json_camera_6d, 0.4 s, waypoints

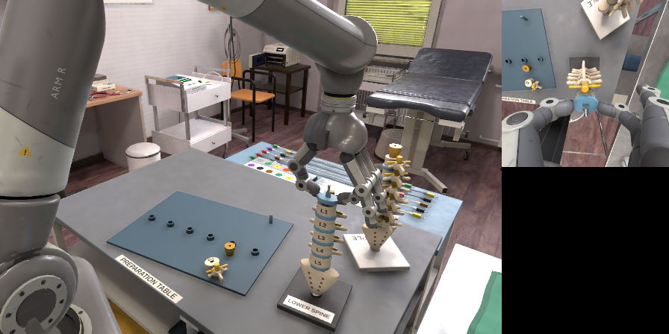R 151 59 700, -1 91 41, 84 23 -49, 36, tips 0 -30 158, 30 97 176, 0 29 160, -30 96 176. Base. Camera 1405, 1 -90 -43
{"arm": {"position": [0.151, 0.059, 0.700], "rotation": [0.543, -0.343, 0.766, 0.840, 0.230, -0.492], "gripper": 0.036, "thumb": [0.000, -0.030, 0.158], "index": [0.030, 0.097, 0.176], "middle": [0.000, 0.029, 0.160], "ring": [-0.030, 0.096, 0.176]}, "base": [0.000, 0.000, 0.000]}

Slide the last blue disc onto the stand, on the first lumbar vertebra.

{"arm": {"position": [0.151, 0.064, 0.702], "rotation": [0.559, -0.338, 0.757, 0.829, 0.237, -0.507], "gripper": 0.021, "thumb": [0.000, -0.020, 0.155], "index": [0.030, 0.098, 0.176], "middle": [0.000, 0.013, 0.154], "ring": [-0.030, 0.096, 0.176]}, "base": [0.000, 0.000, 0.000]}
